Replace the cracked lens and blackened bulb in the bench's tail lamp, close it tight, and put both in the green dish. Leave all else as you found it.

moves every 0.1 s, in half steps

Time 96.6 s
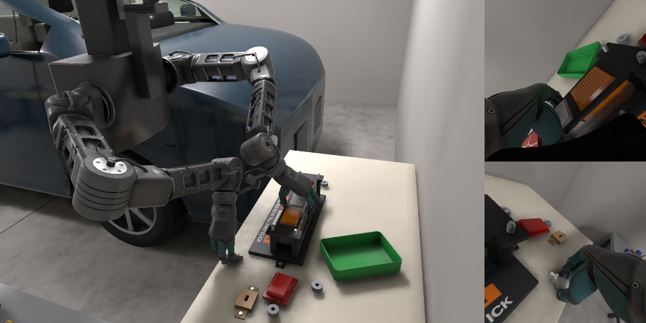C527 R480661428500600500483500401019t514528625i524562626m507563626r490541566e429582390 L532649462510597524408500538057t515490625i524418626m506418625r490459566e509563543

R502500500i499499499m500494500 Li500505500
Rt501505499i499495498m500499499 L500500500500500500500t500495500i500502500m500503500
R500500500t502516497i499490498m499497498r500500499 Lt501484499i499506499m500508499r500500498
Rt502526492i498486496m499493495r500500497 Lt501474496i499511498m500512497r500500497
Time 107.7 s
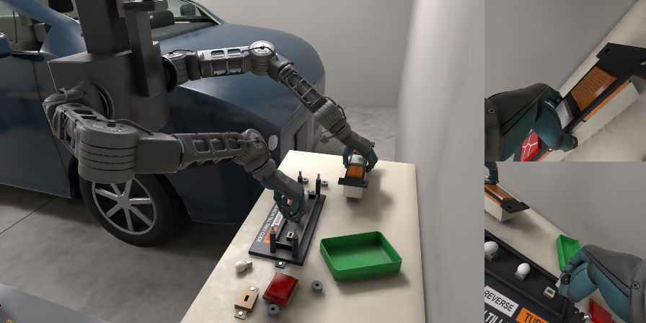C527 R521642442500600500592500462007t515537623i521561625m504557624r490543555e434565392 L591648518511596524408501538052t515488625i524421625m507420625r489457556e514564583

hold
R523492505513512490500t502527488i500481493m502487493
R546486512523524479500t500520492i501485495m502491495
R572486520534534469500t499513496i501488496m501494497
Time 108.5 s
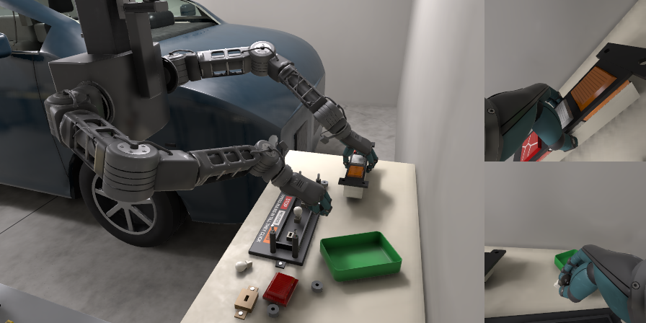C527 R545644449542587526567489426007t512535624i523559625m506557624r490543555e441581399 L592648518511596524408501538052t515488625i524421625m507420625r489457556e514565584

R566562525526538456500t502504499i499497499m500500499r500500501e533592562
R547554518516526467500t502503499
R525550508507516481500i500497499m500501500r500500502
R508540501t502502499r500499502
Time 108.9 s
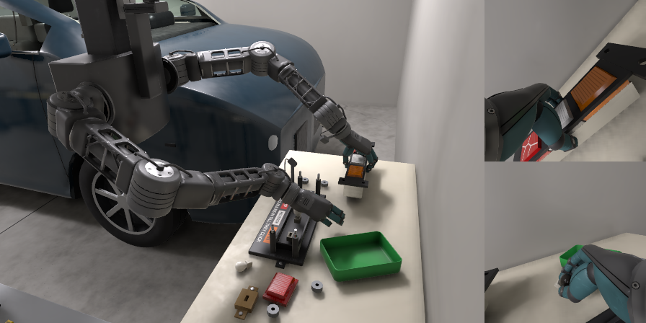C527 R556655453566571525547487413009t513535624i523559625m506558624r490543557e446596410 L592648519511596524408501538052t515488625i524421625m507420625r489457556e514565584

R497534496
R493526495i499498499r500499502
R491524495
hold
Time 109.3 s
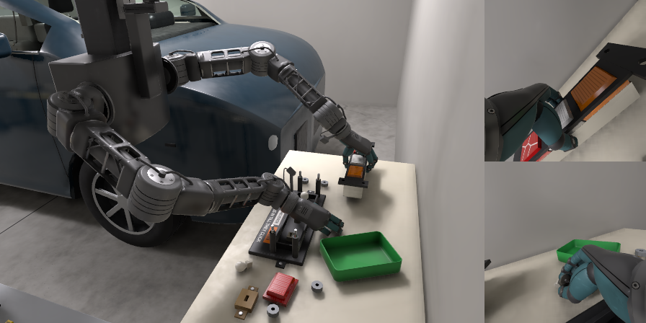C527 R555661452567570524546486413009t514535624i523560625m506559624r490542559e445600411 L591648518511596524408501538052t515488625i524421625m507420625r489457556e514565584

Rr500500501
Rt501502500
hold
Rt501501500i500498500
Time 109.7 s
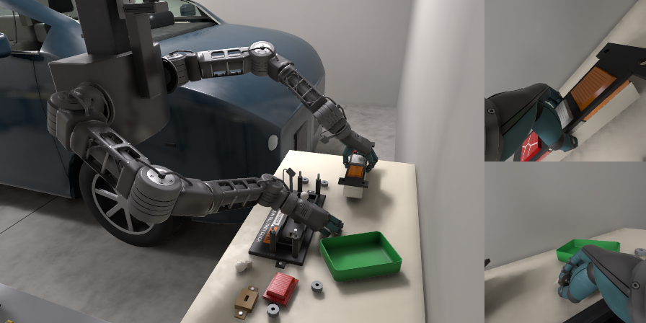C527 R555661452567570524546486413009t514534624i523560625m506558624r490542560e445600411 L592648518511596524408501538052t515488625i524421625m507420625r489457556e514565584

Rt500501500i500499500
R498504500502502500500t500499500i500501500m500501500
Rt500497500i500503500m500504500
R500504500500500502500t500495500i500506500m500506500
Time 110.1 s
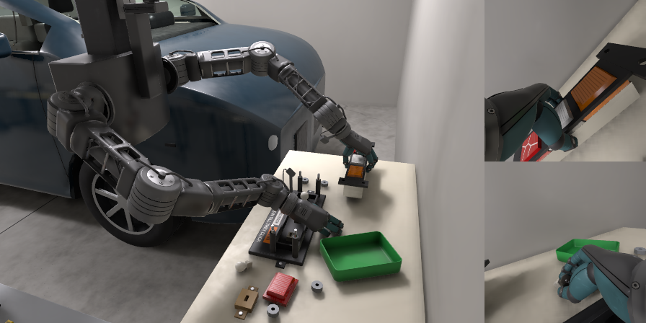C527 R555661452568569524546486412012t514533624i524561625m506559624r490542560e445600411 L592648519511596524408501538052t515488625i524421625m507420625r489457556e514565584

Rt500482500i500516500m500520501r500499503
Rt500479500m500522501r500499504
Rt499479500i500510500r500499504
R498500502t498484499m500503500r500500503e504492499
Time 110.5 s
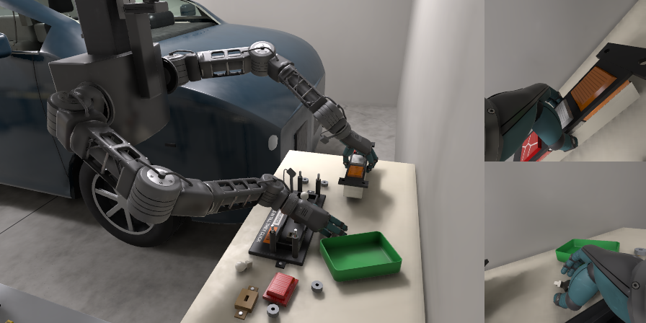C527 R555661452567570524546486412046t517517624i524576625m506581625r490540564e445600411 L592648518511596524408501538052t515488625i524421625m507420625r489457556e514565584

R496480503t497488499m500497500r500500502e503486493
R492456501i500501500m500496501e497476482
R474436488498500498500t499503501e482466462
R450432473t500508501
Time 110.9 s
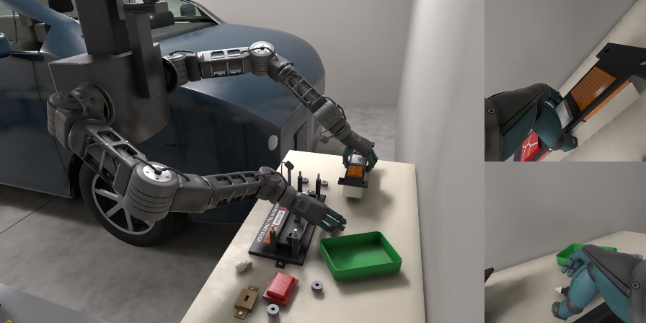C527 R553654452567570524546486412056t514507623i524578625m506578625r490540566e444595407 L592648519511596524408501538052t515488625i524421625m507420625r489457556e514565584

R424436462500502500500t500509501
R411442458500504500500
R405448457t500503500e424468434
R405450457500502498500e421462439
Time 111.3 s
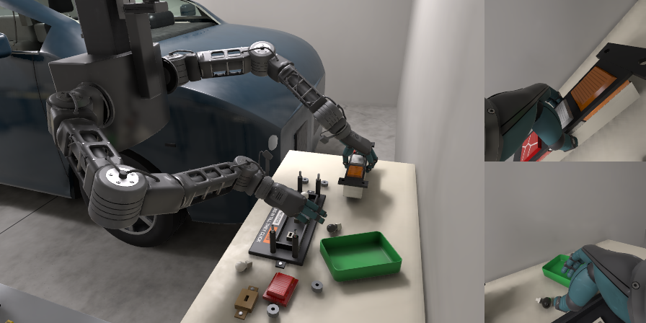C527 R535641443568570523544486411047t515515624i524578625m506578626r490540566e430589393 L591648519511596524408501538052t515488625i524421625m507420625r489457556e514565584

R402456453500502498500
R398468452500504500500
R396484450
R396496452500502500500e390482465
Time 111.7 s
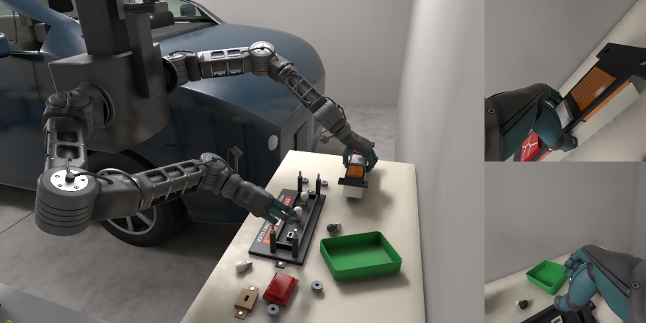C527 R515634433569569521542485411046t515516624i524578625m506578626r490540566e410584382 L591648518511596524408501538052t515488625i524421625m507420625r489457556e514565584

R400506454500502498500e391484475
R409512456500504498500e401484484
R424522464
R439528472
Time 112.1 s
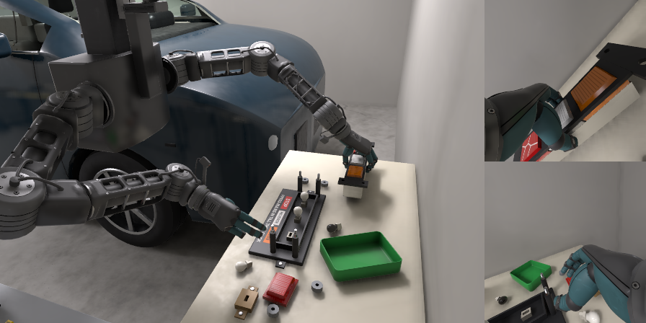C527 R495636424570569520540485410046t515516624i524578625m506578626r490540566e389581378 L591648518511596524408501538052t515488625i524421625m507420625r489457556e514565584

R452532477
R459534480
R461534481500502500500
R461534481
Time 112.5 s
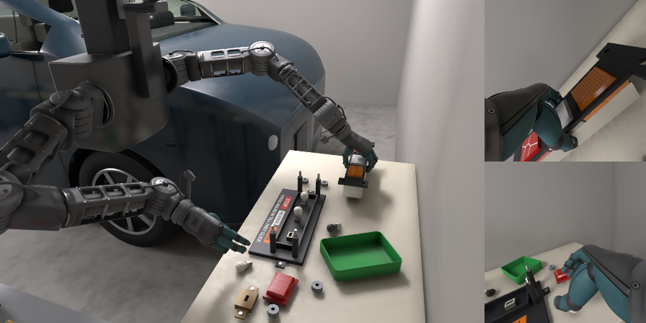C527 R486643419570569519540485409046t515516624i524578625m506578626r490540566e380580378 L591648518511596524408501538052t515488625i524421625m507420625r489457556e514565584

R461532483 Li499514498m499514496
R461534481
R463536481500502500500
R467538484
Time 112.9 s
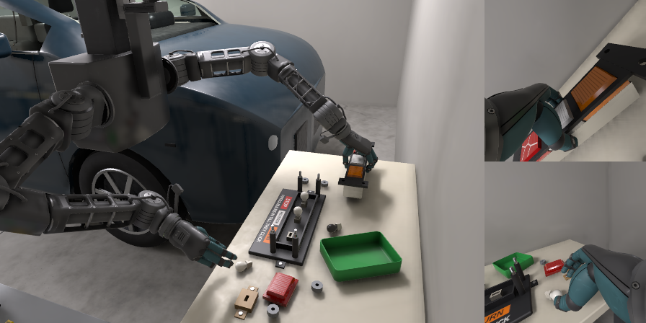C527 R478650416570569519539485409046t515516624i524578625m506578626r490540566e373580379 L591648518511596524408501538052t515488625i524421625m506421625r489457556e514565584

R478538489
R489536493
R498522498
hold
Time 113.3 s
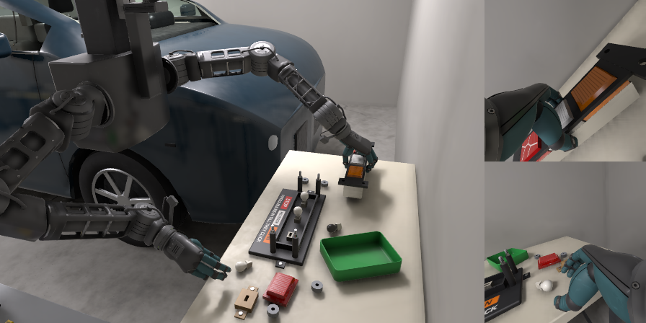C527 R475657414571568518538485409046t515516624i524578625m506578626r490540566e373581379 L591648519511596524408501538052t515488625i524421625m506421625r489457556e514565584

hold
R500500500
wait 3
R510502503t500504500i500495500m500495500
R521502505498498500500
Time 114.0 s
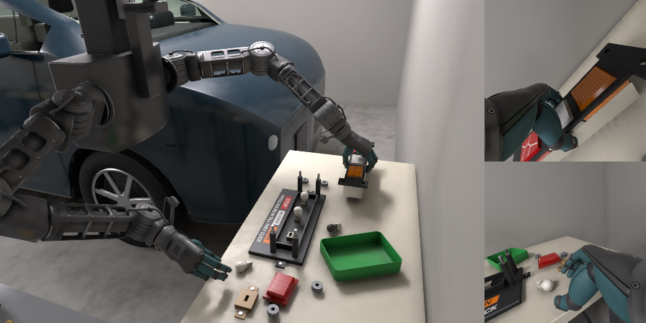C527 R476657414570569518539485409042t515518624i524575625m506575626r490540566e373582379 L591648518511596524408501538052t515488625i524421625m506421625r489457556e514565584

R533504507t500504500i500495500m500494500
R542506510500496500500t500504500i500495500m500494500
R542514510i500495500m500494500e546514497
R536518509t500503500i500495500m500494500
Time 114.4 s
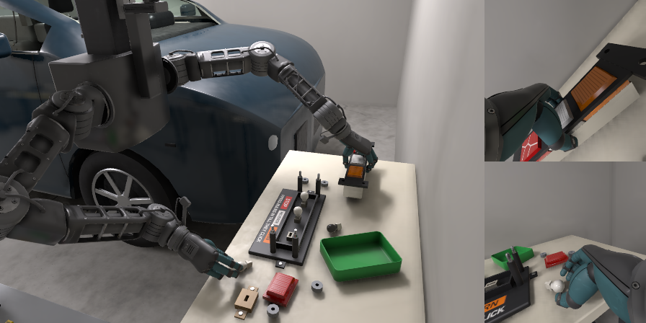C527 R484659416570569520541484410031t515522624i524569625m506568626r490540566e381585379 L591648518511596524408501538052t515488625i524421625m506421625r489457556e514565584

R525518507t500504500i500495500m500494500
R517516504t500504500i500495500m500494500
Rt500504500i500495500m500494500
Rt499503500i500495500m500495500
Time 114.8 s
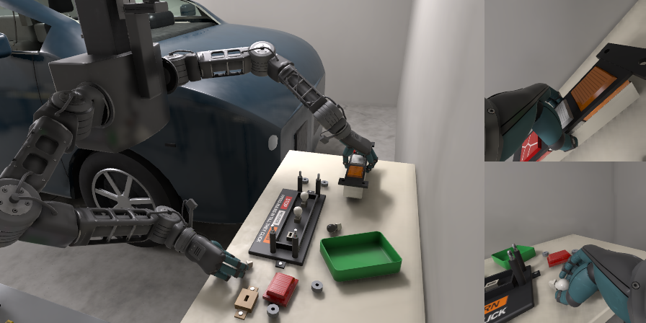C527 R487661417570568519540484410021t516526624i524563625m507561625r490540566e385587379 L591648518511596524408501538052t515488625i524421625m506421625r489457556e514565584

R500508502t499499500i500495500m499500500
Ri500495500
Ri500495500m500501500
Rt499506499i499498499m500497499
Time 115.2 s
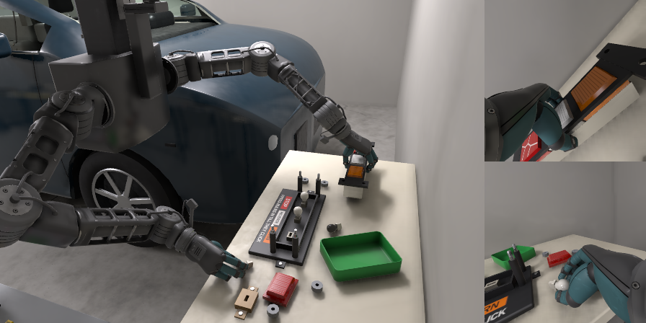C527 R487661417570568519540484410019t517525624i524559626m506561625r490540566e386587379 L592648518511596524408501538052t515488625i524421625m506421625r489457556e514565584

Rt500516496i499494497m500493497r500500498
Rt501525492i498490495m499488495r500500497
R499506504t501525492i498488495
R499504504m499488495r500500497
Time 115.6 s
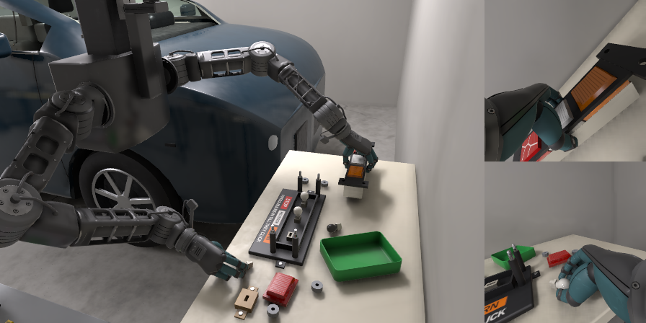C527 R487661417570568519540484410016t516529624i524559625m506561624r490541563e386587379 L592648518511596524408501538052t515488625i524421625m506421625r489457556e514565584

R497498505r500500497
R497478505t502523492m499487495
R501452504t501520494i498490497m499489496r500500497
R511430505495496507500t501516496i498492498m500491497 Lt501471494
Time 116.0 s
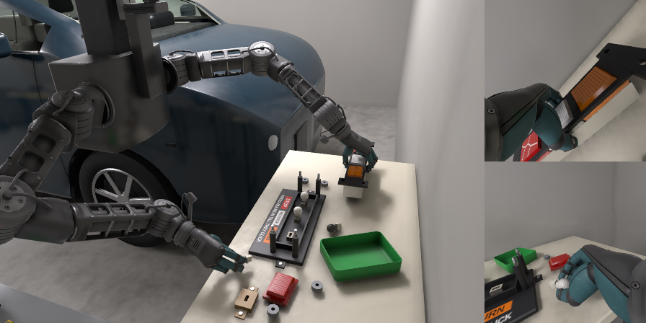C527 R487655418570569519541484410016t516528624i524559625m506560625r490541559e384585379 L591648519511596524408501538052t515488625i524421625m506421625r489457556e514565584

R520420509490490516500i498492497r500501497
R526422514489486522500
R529430518488486526500e519466493
R529434518488486526500t501517495r500501499
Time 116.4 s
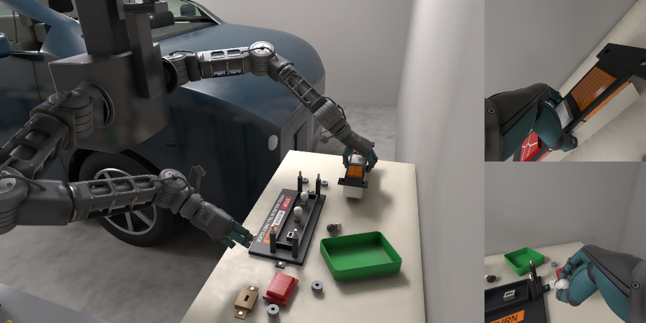C527 R491640421556581519552484416016t516528624i524559625m507560625r490542557e384579378 L591648518511596524408501538052t515488625i524421625m506421625r489457556e514565584

R529438518487486524500
R529446520487486524500
R534452525484484527500
R547460534471476535500
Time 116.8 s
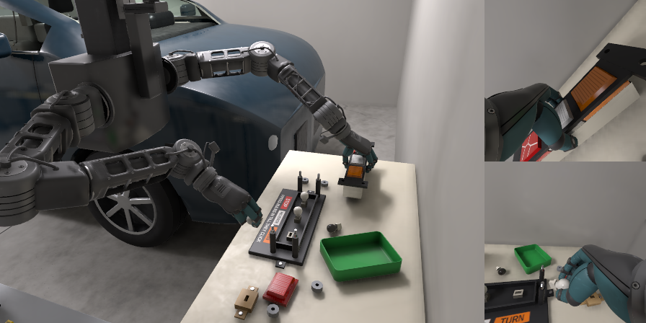C527 R497629425537592515564486424016t516528624i524559625m507560625r490542556e393573378 L591648518511596524408501538052t515488625i524421625m506421625r489457556e514565584

R557472542456470543500e630462520
R568486553444464548500e658454542 Le500500500
R573496560439460553500e667454565
R574508562435458556500t502517495r500501500e662462586
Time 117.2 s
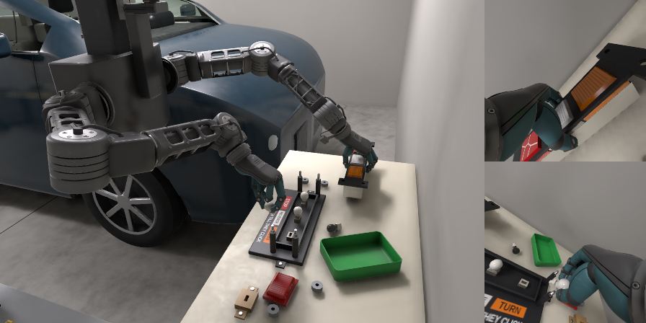C527 R510627435503598481586488451016t516528624i524559625m507560625r490542556e423565386 L591648518511596524408501538052t515488625i524421625m506421625r489457556e514565584

R569520561435458554500t502520494i498491497m499490496e650470606
R558548552445466540500t502522492i498490496m499489495
R546568542459476524500t502524491i498489495m499488494
R528576526473484512500i498488496
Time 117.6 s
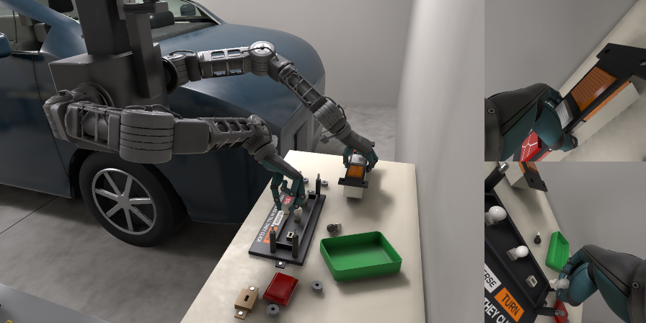C527 R520637443487583446596498473016t517528624i524559625m506560625r490543556e448564406 L592648519511596524408501538052t515488625i524421625m506421625r489457556e514565584

R516562516484490504500
R509548505t502523492e517520522
R504538501t501516495i498492497m500492496
R500520500
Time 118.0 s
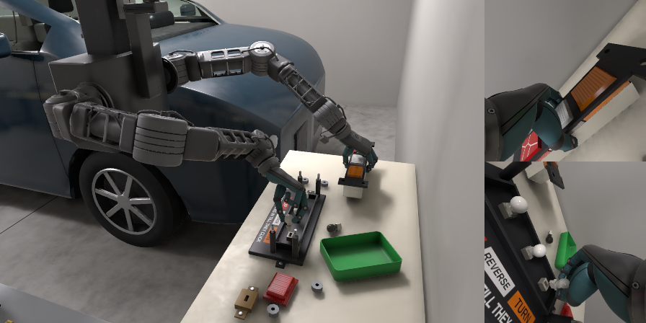C527 R522647444488581442597498476016t517528624i524559625m506560625r490543556e453568411 L592648518511596524408501538052t515488625i524421625m506421625r489457556e514565584

R500508500
Rm499492497
hold
R500500500
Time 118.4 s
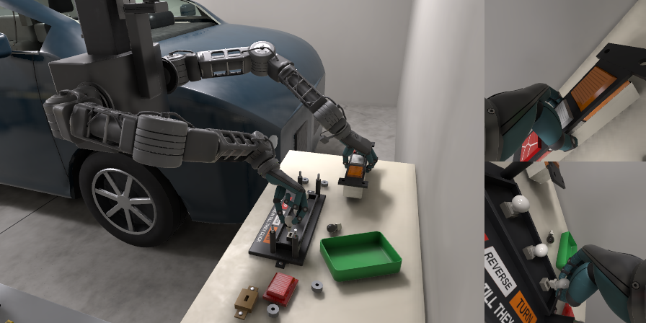C527 R522647444488581442597497477016t517528624i523559625m506560625r490543556e453569411 L591648518511596524408501538052t515488625i524421625m506421625r489457556e514565584

hold
hold
Rt500516496m500491496
hold
hold
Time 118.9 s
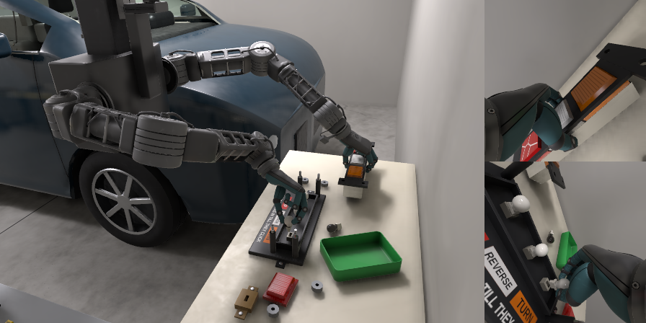C527 R521647444488581443597497477016t517528624i523559625m506560625r490543556e453569411 L591648518511596524408501538052t515488625i524421625m506421625r489457556e514565584

R502506498496490503500
R503514495495484505500
R501514496497488505500
R501508496
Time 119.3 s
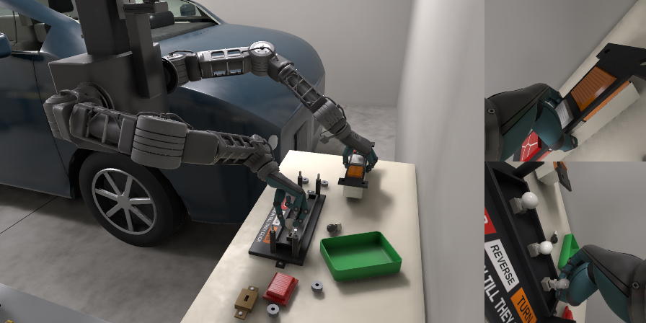C527 R522649443491579440599499484016t517528624i523559625m506560625r490543556e453569411 L591648518511596524408501538052t515488625i524421625m506421625r489457556e514565584

R504504497
R503504495
R502504498
R502502498
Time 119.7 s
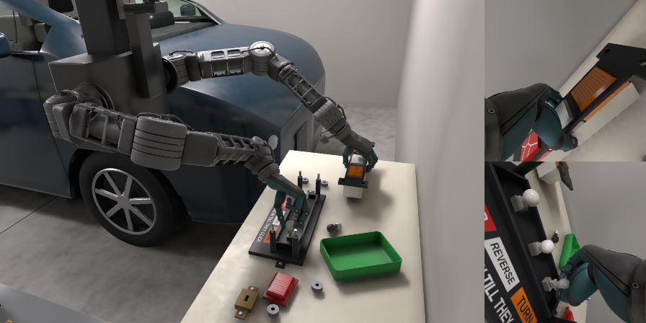C527 R522650443491579440599499484016t517528624i523559625m506560625r490543556e452570410 L591648519511596524408501538052t515488625i524421625m506421625r489457556e514565584

R502502500
R502504500
hold
hold
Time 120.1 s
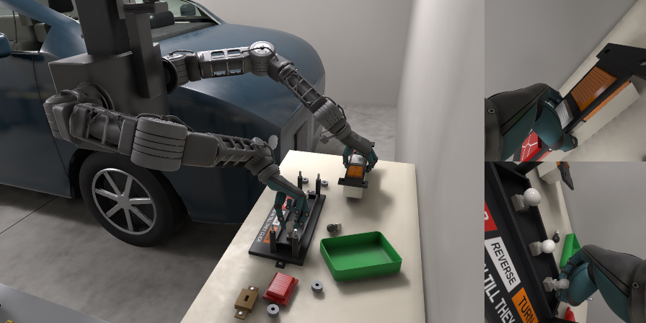C527 R522651443491579440599500484016t517528624i523559625m506560625r490543556e452570411 L591648519511596524408501538052t515488625i524421625m506421625r489457556e514565584

hold
R500494502
R499490504
R499490504t499516495
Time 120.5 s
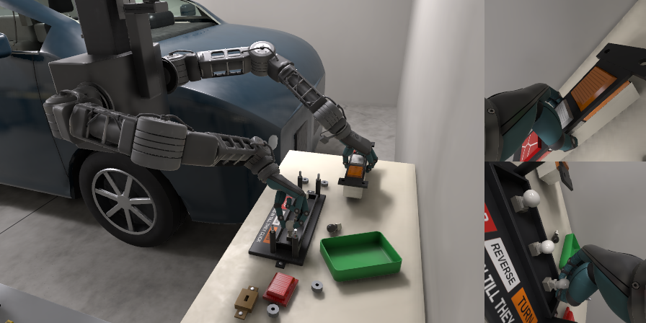C527 R522650443491579440599499484016t517528624i523559625m506560625r490543556e452570411 L591648518511596524408501538052t515488625i524421625m506421625r489457556e514565584

hold
hold
R500500500500500498500
hold
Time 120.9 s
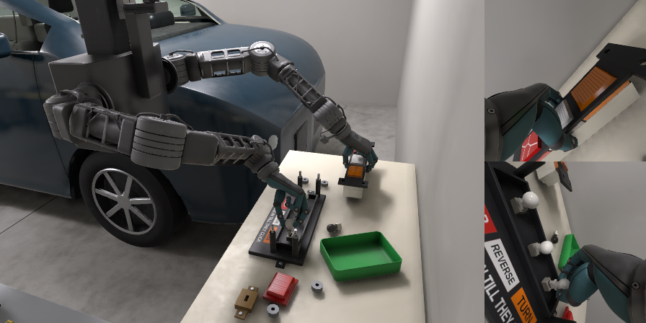C527 R522649443491580440599499484016t516528624i523559625m506560625r490543556e452570410 L591648518511596524408501538052t515488625i524421625m506421625r489457556e514565584

hold
hold
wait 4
R502500502498504502500
R502500502498510500500
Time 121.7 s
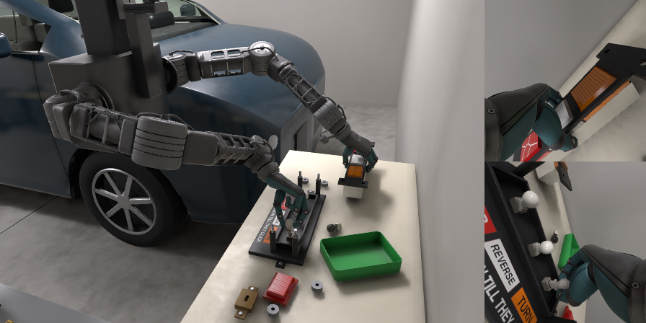C527 R522649443490579440598499482016t516528624i523559625m506560625r490543556e453570411 L591648518511596524408501538052t515488625i524421625m506421625r489457556e514565584

R502500500
R502502498
R501504496
R501504496
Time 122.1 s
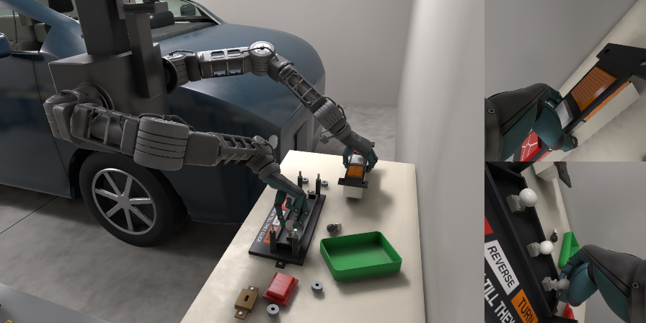C527 R522650443489579440598499480016t516528624i523559625m506560625r490543556e453571412 L591648518511596524408501538052t515488625i524421625m506421625r489457556e514565584

R504504497
R502504498
R502504500
R500504500
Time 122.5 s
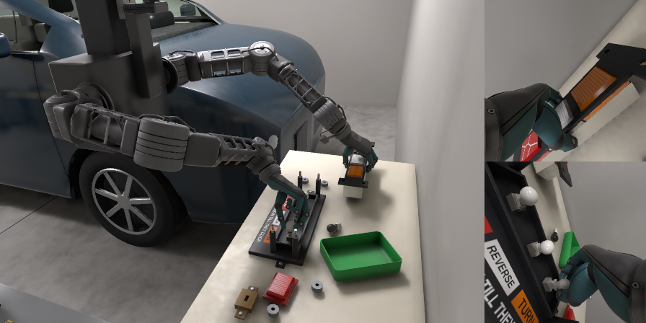C527 R522651443489579440598499480016t516528624i523559625m506560625r490543556e453571412 L591648519511596524408501538052t515488625i524421625m506421625r489457556e514565584

Rt501517495
hold
hold
R500502500
R500506500
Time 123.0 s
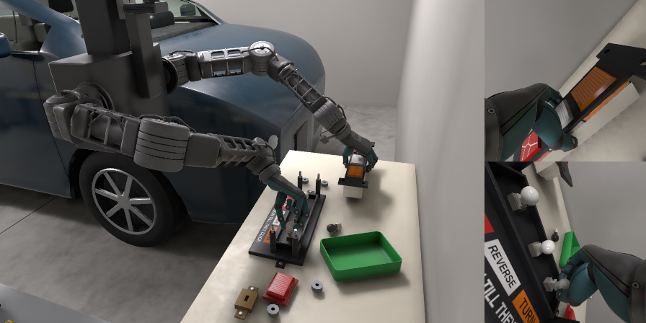C527 R522651443489579440598498480016t516528624i523559625m506560625r490543556e453571412 L591648518511596524408501538052t515488625i524421625m506421625r489457556e514565584

hold
R502504500
R502502500
hold
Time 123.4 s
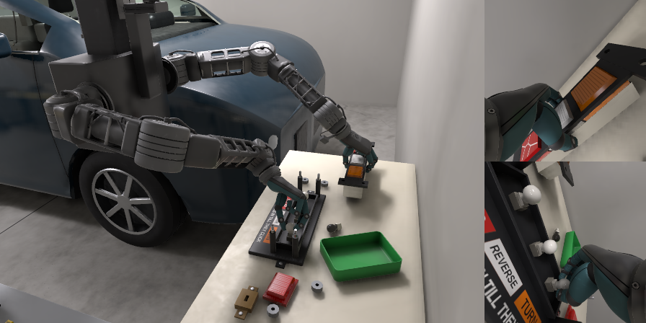C527 R522652443489579440598499480016t516528624i523559625m506560625r490543556e453572412 L591648518511596524408501538052t515488625i524421625m506421625r489457556e514565584

hold
R500500500500500502500t501513497i499494498m500494497
Rt500504499i500498499m500498499
R500500500500500500500t500499500i500501500m500501500
R500500500500502498500t500497500i500503500m500503500
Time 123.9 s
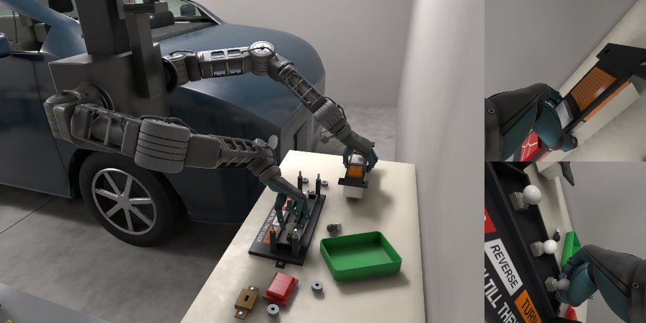C527 R522652443488579440598499480019t516526624i524560625m506561625r490543556e453572412 L591648518511596524408501538052t515488625i524421625m506421625r489457556e514565584

Rt500495500i500505500m500505500
R502496500500500500500t499485500i501519500m500518500r500498504
R500476498t499490500i500516500m500515500r500499505e497478494
R497456496506500499500t499495500m500510500r500499505
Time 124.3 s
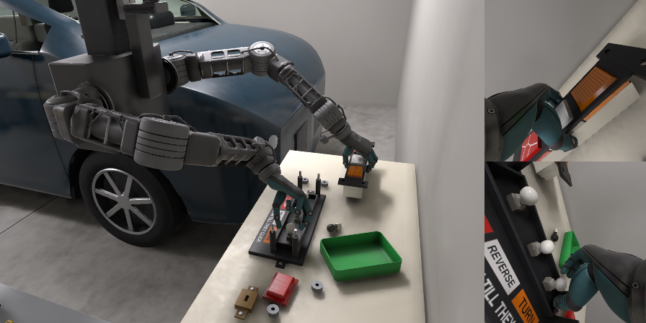C527 R522649443488579440598499479047t515515624i524577625m506577625r490542560e453571412 L591648519511596524408501538052t515488625i524421625m506421625r489457556e514565584

R494450489535508489500r500499505
R491460481564518481500t500501500r500499504
R488470473576522479500r500499504e406506406
R489480477572518480500e406512421
